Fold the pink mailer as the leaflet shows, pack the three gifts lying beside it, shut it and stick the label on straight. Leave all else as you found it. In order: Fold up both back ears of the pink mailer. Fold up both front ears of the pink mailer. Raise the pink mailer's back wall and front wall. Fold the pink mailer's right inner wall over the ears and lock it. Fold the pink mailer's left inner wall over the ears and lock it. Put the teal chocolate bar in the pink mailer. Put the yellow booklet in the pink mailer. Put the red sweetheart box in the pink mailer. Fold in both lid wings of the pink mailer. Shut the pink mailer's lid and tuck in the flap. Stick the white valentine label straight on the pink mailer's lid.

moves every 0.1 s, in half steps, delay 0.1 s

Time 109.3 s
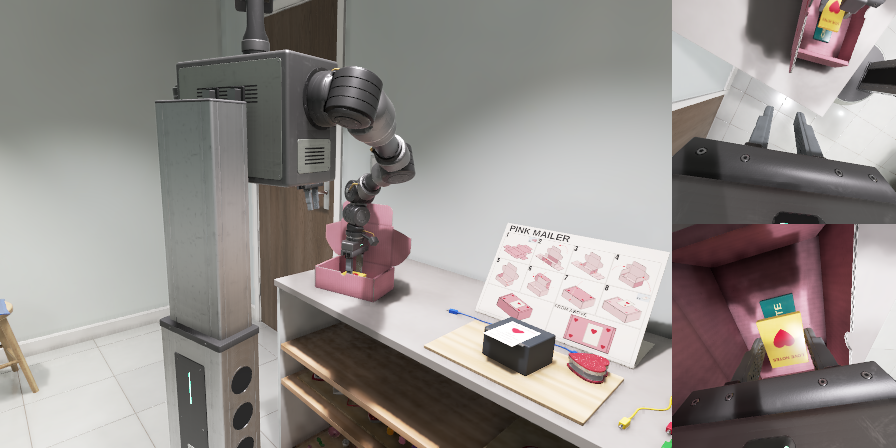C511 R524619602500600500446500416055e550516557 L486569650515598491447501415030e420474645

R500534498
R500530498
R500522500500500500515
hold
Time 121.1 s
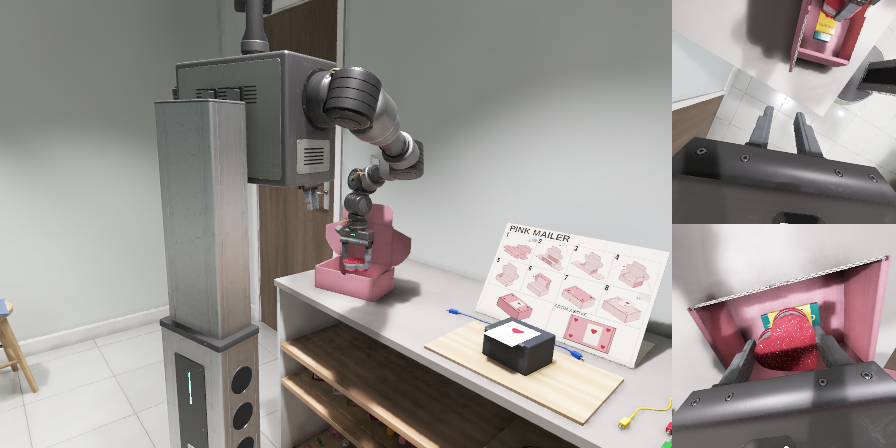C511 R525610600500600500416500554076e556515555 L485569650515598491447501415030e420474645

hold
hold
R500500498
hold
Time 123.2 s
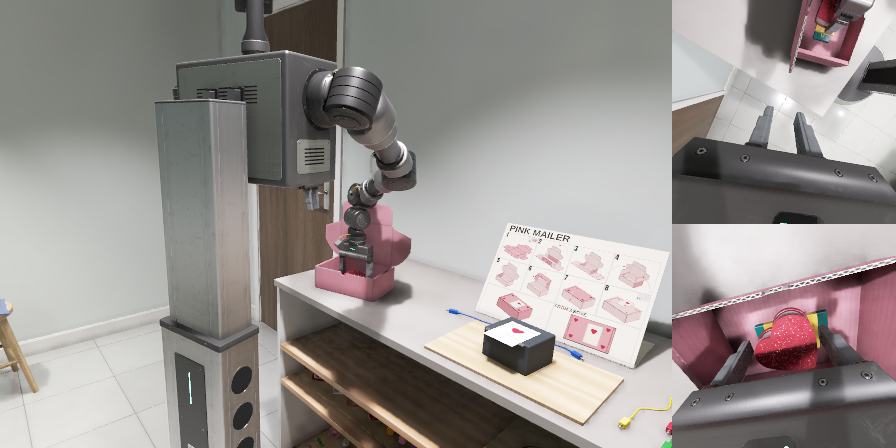C511 R525620600500600500416500554091e552521554 L485569650515598491447501415030e420474645

R506424494
R517410483500498500500
R529406473502492502490
R537420469504480506500
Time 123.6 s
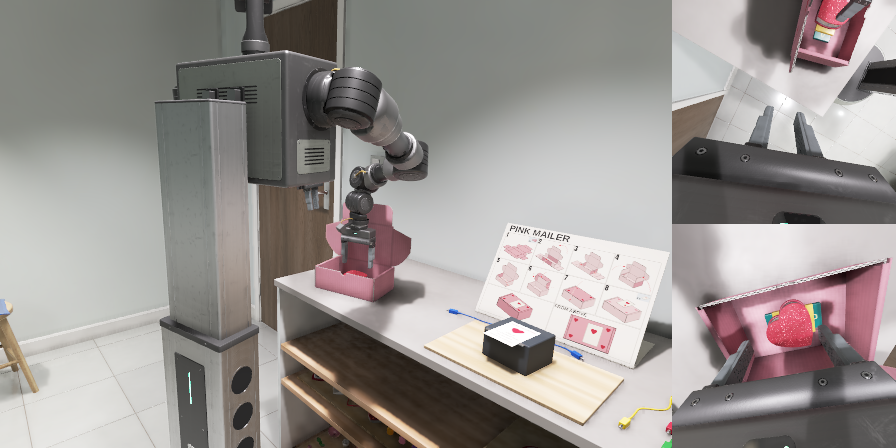C511 R528602597500600501415499552085e563512552 L485569650515598491447501415030e420474645

R539440467508470508487
R537460469510464510500
R535470471512464510491
R533474473512464510500e562478448
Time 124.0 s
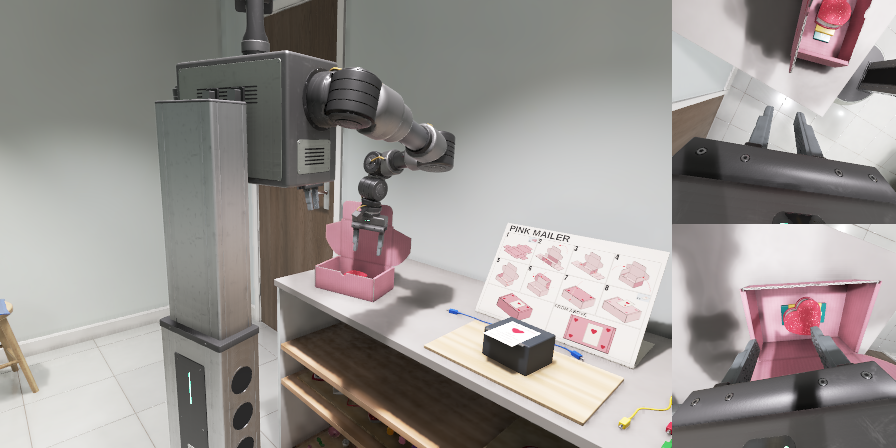C511 R535593592494600507406492534065e575507546 L485569650515598491447501415030e420474645

R531474473512462510492
R533474475512462508500
R533476475512462508493
R535476479514464510500
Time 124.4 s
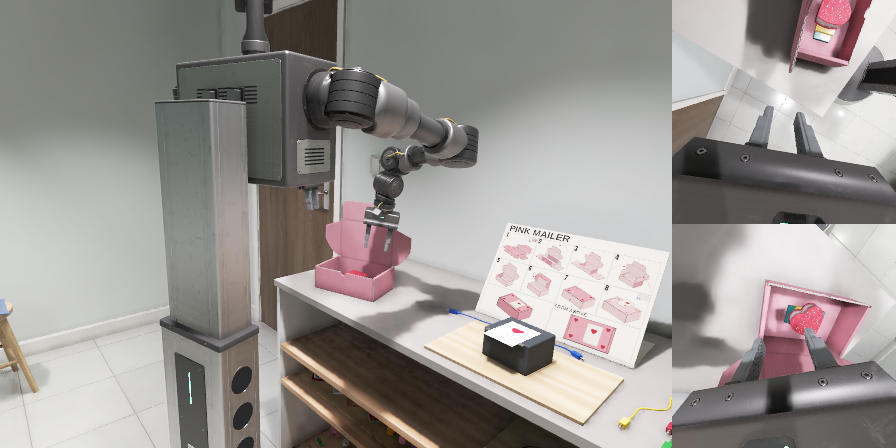C511 R541588587486598513401485508049e587503535 L485569650515598491447501415030e420474645

R535478481514464510495
R538480485516464507500
R538480489516464505496
R540482493518464505500
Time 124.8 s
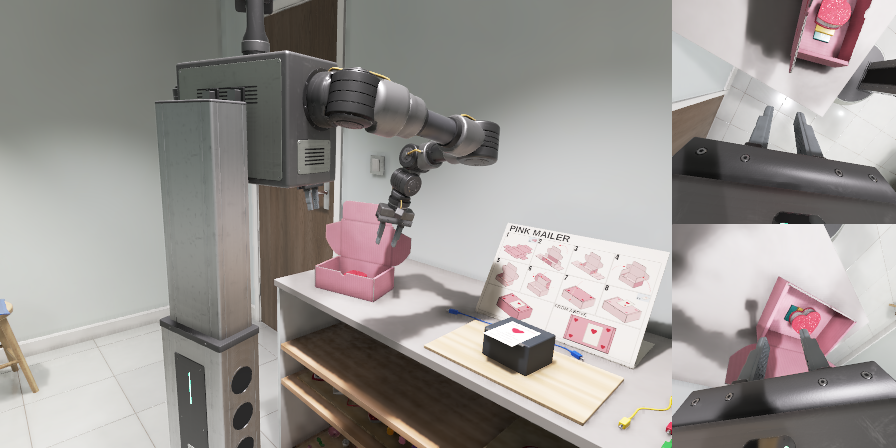C511 R549584583477595518404480481039e596501523 L485569650515598491447501415030e420474645

R540484497518464505500
R542486501520464503500
R544486505522466503495
R544488507522466503500e515488468
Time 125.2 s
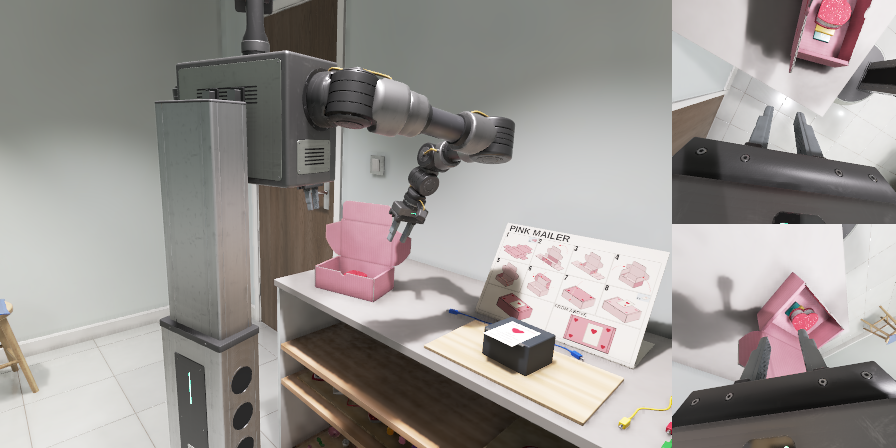C511 R558580583467591525414482452034e602498511 L485569650515598491447501415030e420474645

R544488509522466503496e513484470 L502500500
R544488509522466503500 L508502496
R544488509524468503500 L518504487
R544488509524468503500 L537508475
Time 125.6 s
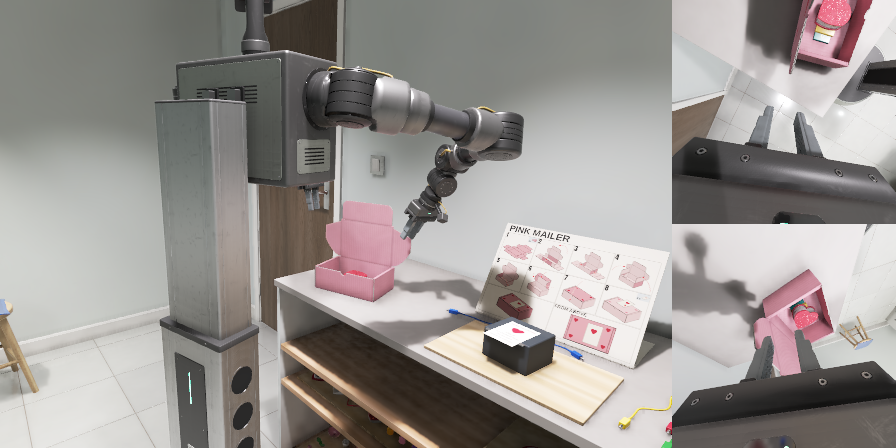C511 R566578584460587529426488433030e604496507 L486569649515598491447501415030e421474645

R542490513522468503500 L557512464
R539502521520470503500 L565514458
R531514533516476501500 L563514460498502502500
R515522536510486500500 L547510470
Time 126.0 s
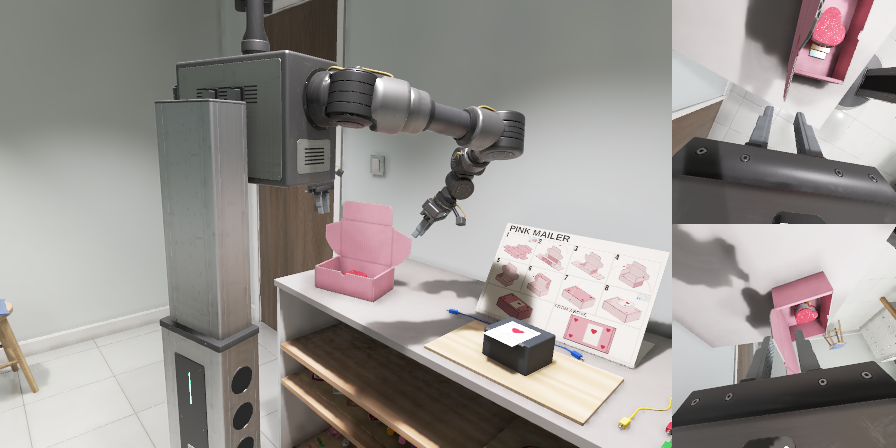C511 R574577588451581532443498418030e604495506 L497571642515599491447501415030e430477644

R501520530 L529506483
R497514516500500500500 L512504492
R496504506
hold
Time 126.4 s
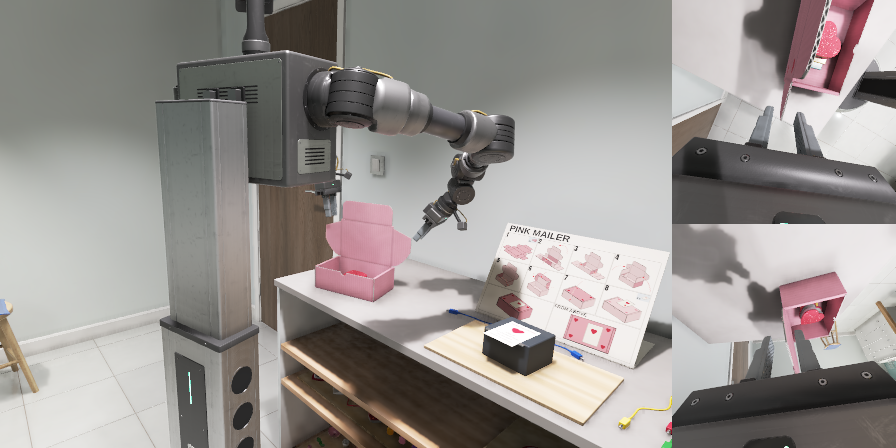C511 R575581593449580532446500416030e601498513 L503573639514599490446499416030e437478642

hold
hold
R496506502 L502510500
R490514506 L502522498500500500496
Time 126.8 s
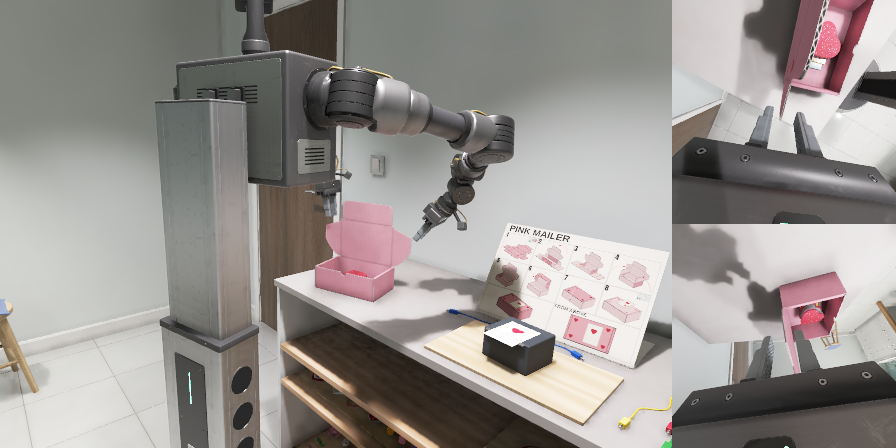C511 R575581593449580532446500416030e601498513 L503573639514599490446500416030e437478642

R482526513 L504538496
R477536517500500500496 L506546494
R473544517 L506544494
R475540517500500500496 L504532498500500498496
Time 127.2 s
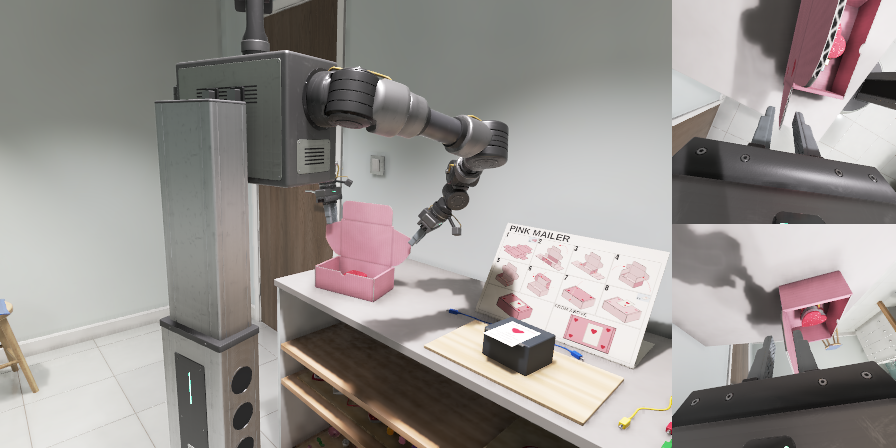C511 R571587595449580532446500416026e599501516 L504580638514599490446499416026e439483641

R478532513 L500518500
R486520508
R492510502
L500498498
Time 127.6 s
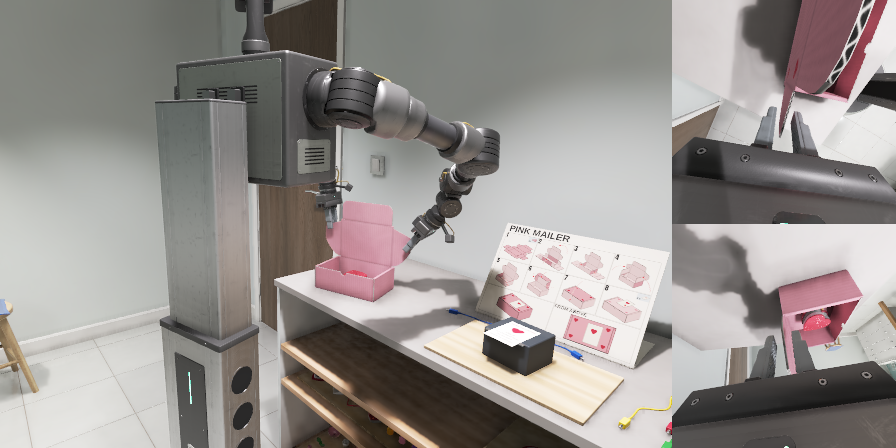C511 R567593598449580532446500416023e596506520 L504584638515598490446500416022e440486640

R500500500
R500500500500500500496 L502500500500500500496
R500500500 L500500500
hold
